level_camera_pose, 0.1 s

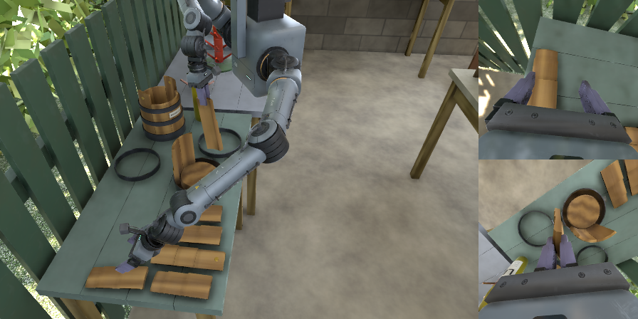R -134 661 1089, 12 99 -8, -44 -2 -90, 13. L -344 876 564, -71 70 8, 12 1 99, 87. Base. Camera 970, 0 66 75, 100 1 0
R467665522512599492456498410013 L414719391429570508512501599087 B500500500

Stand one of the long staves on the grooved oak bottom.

R466669522507600495469498405000 L411723386431572505508500600087
